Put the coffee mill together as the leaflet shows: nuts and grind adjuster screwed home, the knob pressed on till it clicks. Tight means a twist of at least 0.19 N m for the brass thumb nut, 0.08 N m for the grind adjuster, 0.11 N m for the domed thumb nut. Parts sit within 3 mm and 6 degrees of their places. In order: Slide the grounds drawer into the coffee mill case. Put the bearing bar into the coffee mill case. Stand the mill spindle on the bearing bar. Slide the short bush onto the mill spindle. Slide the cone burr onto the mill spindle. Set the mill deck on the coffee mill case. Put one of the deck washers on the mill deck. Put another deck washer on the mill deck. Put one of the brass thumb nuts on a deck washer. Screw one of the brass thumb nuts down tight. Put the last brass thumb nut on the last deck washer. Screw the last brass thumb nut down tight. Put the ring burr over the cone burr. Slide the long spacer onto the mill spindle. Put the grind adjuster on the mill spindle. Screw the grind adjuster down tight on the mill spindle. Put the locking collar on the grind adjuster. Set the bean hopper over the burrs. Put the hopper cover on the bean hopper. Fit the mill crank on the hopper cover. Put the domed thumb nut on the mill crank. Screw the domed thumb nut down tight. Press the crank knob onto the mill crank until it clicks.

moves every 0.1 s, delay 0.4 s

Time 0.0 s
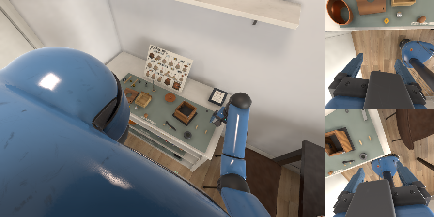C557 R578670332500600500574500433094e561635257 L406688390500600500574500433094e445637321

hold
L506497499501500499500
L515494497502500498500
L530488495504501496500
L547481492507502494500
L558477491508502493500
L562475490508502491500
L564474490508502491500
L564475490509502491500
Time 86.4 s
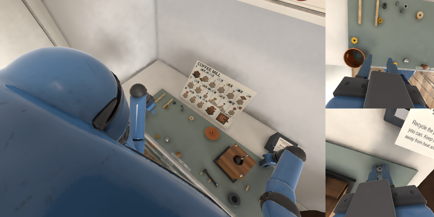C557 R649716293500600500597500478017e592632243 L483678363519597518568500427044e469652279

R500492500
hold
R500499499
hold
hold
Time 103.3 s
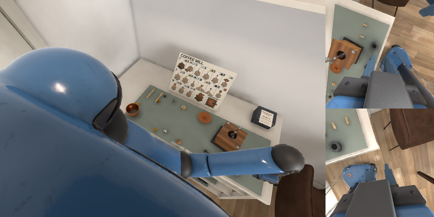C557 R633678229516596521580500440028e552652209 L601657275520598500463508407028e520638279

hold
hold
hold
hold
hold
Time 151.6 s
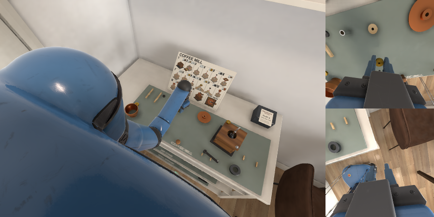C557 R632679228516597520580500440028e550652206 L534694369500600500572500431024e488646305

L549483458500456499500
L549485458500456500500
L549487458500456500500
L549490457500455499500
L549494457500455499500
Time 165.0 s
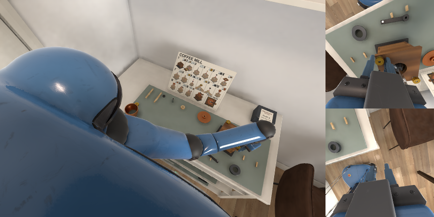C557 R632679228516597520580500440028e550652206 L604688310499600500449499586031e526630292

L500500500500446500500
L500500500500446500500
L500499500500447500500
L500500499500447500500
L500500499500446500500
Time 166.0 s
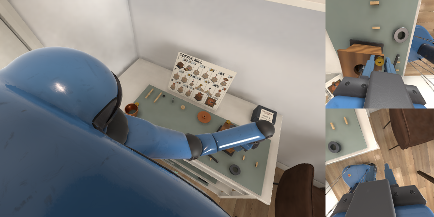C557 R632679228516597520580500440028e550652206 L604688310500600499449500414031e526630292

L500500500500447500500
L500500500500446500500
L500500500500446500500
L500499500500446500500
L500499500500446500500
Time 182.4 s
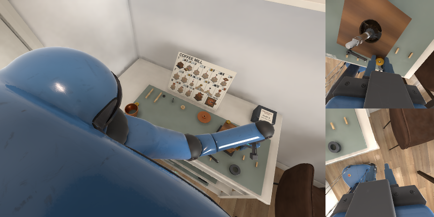C557 R632679228516597520580500440028e550652206 L604688310500600500583500445024e526631292

L501500500500553499500
L501500500500553500500
L501500500500553500500
L501500500499553500500
L501500500499552500500
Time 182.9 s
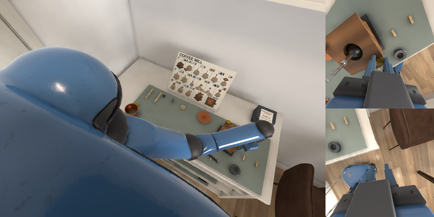C557 R632679228516597520580500440028e550652206 L604688310500600499507499400024e526630292

L500500500500547500500
L500500501500541499500
L500500501500539499500
L500500501500539500500
L500500501500539500500
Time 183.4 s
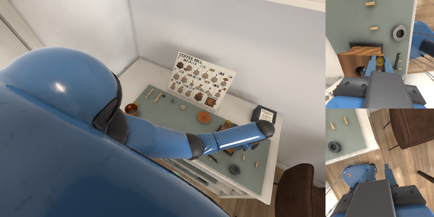C557 R632679228516597520580500440028e550652206 L604688310499600499415499447022e527630292

L500500500500539500500
L500500500500538500500
L500500500500538500500
L500500500500538500500
L500500500500538500500
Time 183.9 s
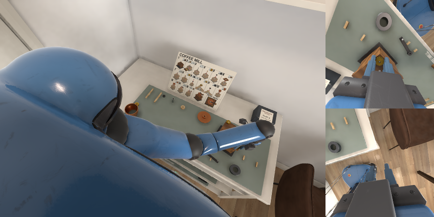C557 R632679228516597520580500440028e550652206 L604688310499600499400499510024e527630292

L499500499500538500500
L499500500500535500500
L500500500500522500500
L500500500500508500500
hold
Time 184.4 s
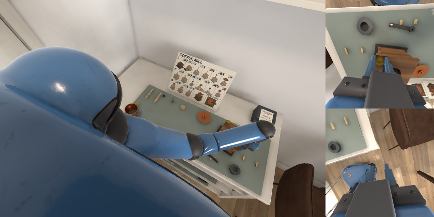C557 R632679228516597520580500440028e550652206 L604688310499600500438499578024e527630292

hold
L500500500500500500512
hold
hold
hold
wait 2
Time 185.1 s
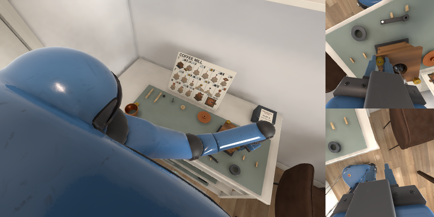C557 R632679228516597520580500440028e550652206 L604688310499600500454499589023e527630292

R499500501500499500540 L500499500
R495502508498494502540 L500496500
R490506517494488504540 L499491501500499500500
R482511532489477505540 L494480502500496500500
R475515544485468505534 L488470505499491500500
R473516551483463503500 L475473511499480499500
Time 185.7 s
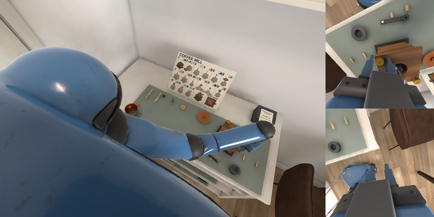C557 R632679229515597520581500441028e550652206 L604688310499600500454499589035e527630292

R473516553482461500500 L461481517499468498500
R473516553481461498500 L449490522498459497500
R474516553480461496500 L442497525497454495500
R477517552480463495500 L440501526496452494500
R480519548481466494500 L441501526495452494500
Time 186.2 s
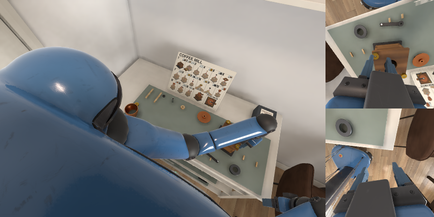C557 R620686250503600498600497493072e555651211 L595676314501600500435501576035e517636293

R485522537486473494500 L441502526494451495500
R491524526493482495500 L440502526493451496500
R496520513498491498500 L440502525493452497500
R499514503500497499500 L440503525493452498500
R500508499 L440504526492452499500
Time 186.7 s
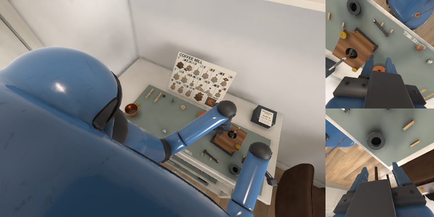C557 R607697278525592468580499560072e558649226 L564675327513599498401513497035e490648291

L440504527492452499500
L440504527493451498500
L440504528493451498500
L439503528494451498500
L439503527495452499500
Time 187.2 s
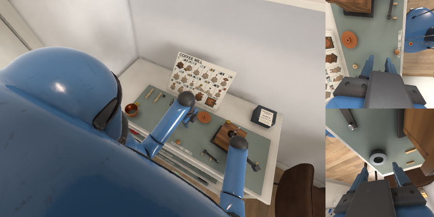C557 R605705283532589467572500569072e558649228 L531676342521598499445511417035e473651284

L443503526497454499500
L448503524500458498500
L462502518501470499500
L476501511501482500500
L489501505501491501500
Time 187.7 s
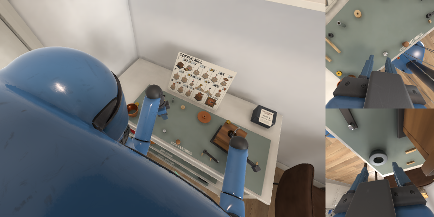C557 R606705283532589468572499569072e558649228 L497678357522597508533500406035e469652279

L497501502
L500500500500499500500
hold
hold
hold
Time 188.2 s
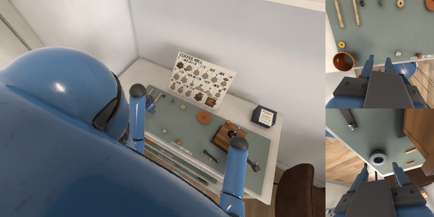C557 R606705283532589468572499569072e558649228 L483679363519597518568500427035e469652279

hold
R500502501
R500506501
R499511501500500501500
R499514501
R499512500
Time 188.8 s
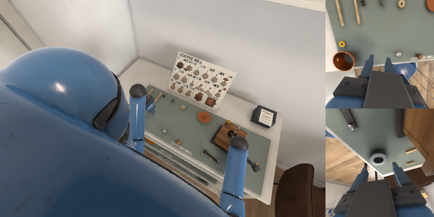C557 R606705283532589468572499569072e558649228 L483679363519597518569500427035e469652279

R499507500
R500503500
hold
hold
R500500500500499500480
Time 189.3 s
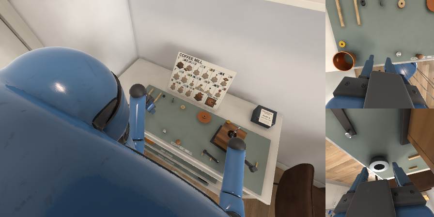C557 R605711283531589467572500569072e558648228 L483679363519597518569500427035e469652279

hold
hold
hold
hold
hold
R500499500
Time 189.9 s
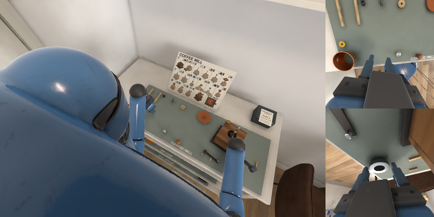C557 R605712283531589468572500570057e558648228 L483679363519597518569500427035e469652279

R500496500
R500492500
R500488500
R500486500
R500488500
R500492500
R499495500
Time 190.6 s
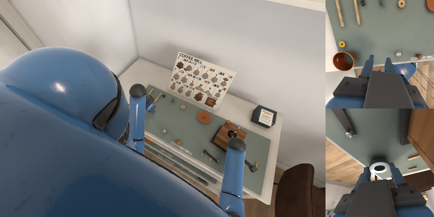C557 R605709283531589468572500570058e558648228 L483679363519597518569500427035e469652279

hold
hold
hold
hold
hold
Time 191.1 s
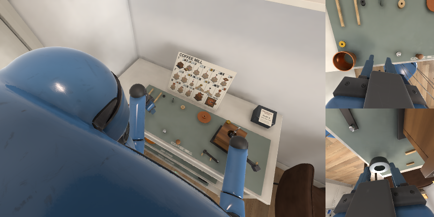C557 R605705283531589468572500570058e558648228 L483679363519597518569500427035e469652279

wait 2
R499490500
R499478501501500499500
R500462506503497498500
R500448513505493498500
R500443522507489497500
R501443531507484496500
R500446540505479496500
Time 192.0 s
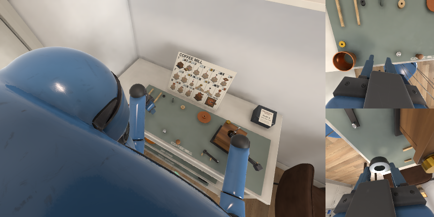C557 R605695285533590471570497571058e557649227 L483679363519597518569500427035e469652279

R499450546502475496500
R499456550498472497500
R498463552494471499500
R498474549493472500500
R498487543493475500500
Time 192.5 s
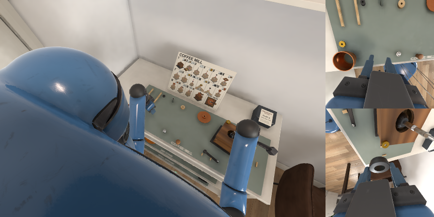C557 R605668301544590491546486588058e558647234 L483678363519597518569500427035e469652279

R498506529494482500500
R498523515496491501500
R499535505498496501500
R499540500500499500500
R500541498
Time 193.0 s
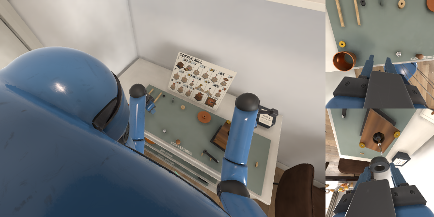C557 R604655328546589504495498600058e560636254 L483679363519597518569500427035e469652278

R500537498
R500527498
R499516499
R499506499
R499501499
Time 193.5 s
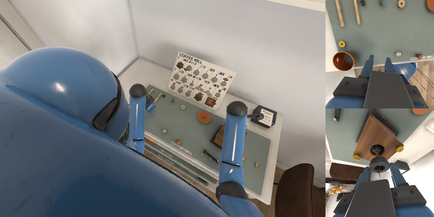C557 R603676329545589504491500600058e559639251 L483679363519597518569500427035e469652279

hold
hold
R500503500
R500507500
R500509500
R500510500
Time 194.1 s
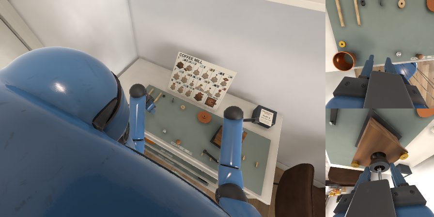C557 R603680329545589504491500600058e559640250 L483679363519597518569500427035e469652279

R500509500
R500508499
R499506500
R499504500
R500502500
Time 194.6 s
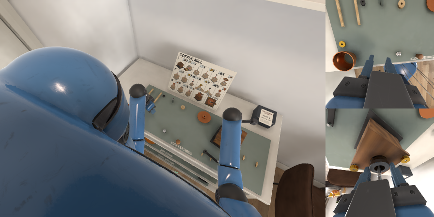C557 R603685329545589504492500600058e559640249 L483679363519597518569500427035e469652279

hold
hold
hold
R500501500500500500512
hold
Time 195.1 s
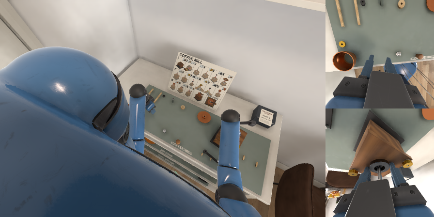C557 R604688329545589504491500600058e559640249 L483679363519597518569500427035e469652279

hold
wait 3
R500498500 L502501503499503501495
R500496500501500500500 L506503507498508503500
R500486500502500500500 L513508514496516506500
R500472500504500499500 L521513522493525510500
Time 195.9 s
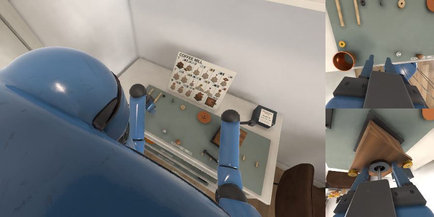C557 R603688329545589504491500600070e559640249 L483679363519597518569500427035e469652279

R501460500505501499500 L527517529493533514500
R502453498505503500500 L529518534495537517500
R503455489505509503500 L530518537497538518500
R505464477506516506500 L531518538499539518500
R508478464508525510500 L531518539503539518500
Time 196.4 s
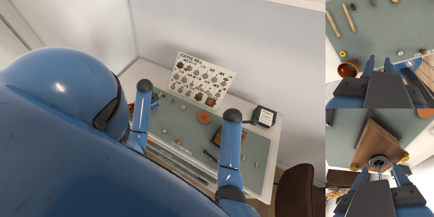C557 R603681329546589507491496600070e559641248 L488682370512599507548500413030e471651291

R510493451511533514500 L531517540506539518500
R511506444514538516500 L530516539508537516500
R511514442516540516500 L527515534509532512500
R511518441516540516500 L520512526508524508500
R511519442513540517500 L512508517506515505500
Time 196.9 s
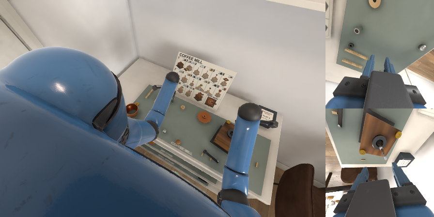C557 R606660317537592508524483596070e562643242 L507694392477597507469499405030e488640317

R511519442512540516500 L506505509504508502500
R512518443512540513500
R513517446512539510500
R513516450512537507500 L499499500500500500500
R510514459508530507500
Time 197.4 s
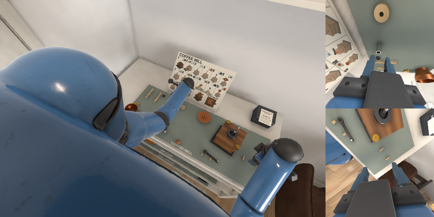C557 R613669285515598515587480544070e560650218 L518701407468589531430499429030e496636322

R506510473502520509500
R503506485499511508500
hold
hold
R499500500499500500500
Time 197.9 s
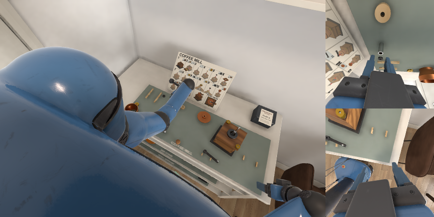C557 R619678259511596527597496477070e549652206 L519701408468589532428500430030e496636322

hold
hold
L500505500
L500510500
L500514500
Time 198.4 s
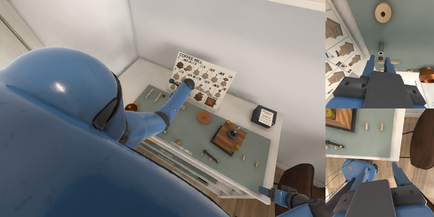C557 R619679256507597525596501471070e550652206 L518701408468589532429500430030e496636321

L500517500
L500515499
L500510499
hold
L500500500
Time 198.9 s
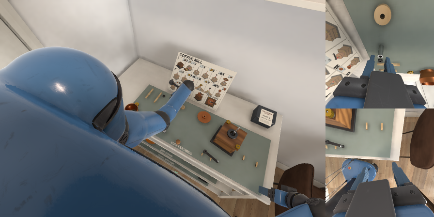C557 R619679256507597525596500471070e550652206 L518705408468589532429499430030e496636322

L499500500500500500480
hold
hold
hold
hold
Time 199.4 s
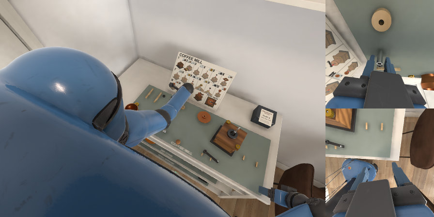C557 R619679256507597525596500471070e550652206 L518710407468589532429500430030e497635323

hold
L500499499
L500496499
L500493500
L500489500
L500486499
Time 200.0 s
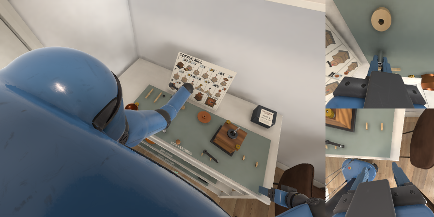C557 R619679256507597525596500471070e550652206 L518710408468589532429500430014e497635323

L500488499
L500492500
hold
hold
hold
